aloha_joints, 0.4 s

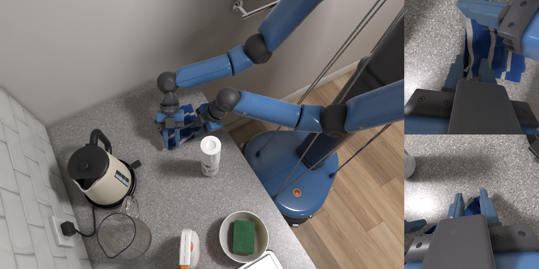R joints 10 24 64 39 -77 -81, 642 -176 39, 31 57 -76, 91 -42 5, 30. L joints -44 25 69 -9 -68 42, 538 -178 42, 42 -20 -89, -9 -98 17, 30. Torso joints 816. Camera 727 248 971, -19 -39 -90, -88 48 -2
[-0.765, 0.431, 1.209, -0.159, -1.188, 0.735, 0.32, 0.174, 0.426, 1.120, 0.681, -1.345, -1.416, 0.31, 0.816]

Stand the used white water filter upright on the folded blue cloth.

[-0.780, 0.226, 1.657, -0.223, -1.380, 0.679, 0.87, 0.197, 0.401, 1.239, 0.605, -1.384, -1.323, 0.79, 0.816]
